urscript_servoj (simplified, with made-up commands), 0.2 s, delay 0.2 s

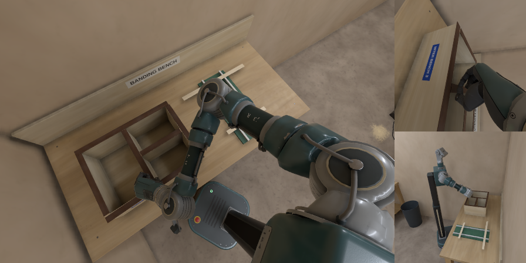R joints 57 25 -107 117 0 -91 56, 426 1 953, 35 -45 -82, 80 60 1, 0, tips 17 40 107, 19 52 109, 7 43 74, -10 40 66, -22 39 59. Torso joints 867. Base. Camera 275 -32 1645, 12 -30 -95, -88 -48 4
servoj([0.9981, 0.4357, -1.8603, 2.0497, 0.0024, -1.5969, 0.9765])
rq_move(255)
set_thumb([0.017, 0.040, 0.107])
set_index([0.019, 0.052, 0.109])
set_middle([0.007, 0.043, 0.074])
set_ring([-0.010, 0.040, 0.066])
set_little([-0.022, 0.039, 0.059])
set_torso([0.867])
set_base([0.000, 0.000, 0.0000])

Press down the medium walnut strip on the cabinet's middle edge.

servoj([0.9952, 0.4642, -1.9095, 2.0439, -0.0379, -1.5442, 0.9381])
set_thumb([0.018, 0.042, 0.105])
set_index([0.020, 0.049, 0.106])
set_middle([0.007, 0.044, 0.069])
set_ring([-0.010, 0.040, 0.061])
set_little([-0.021, 0.039, 0.056])
set_base([0.000, 0.000, 0.0002])
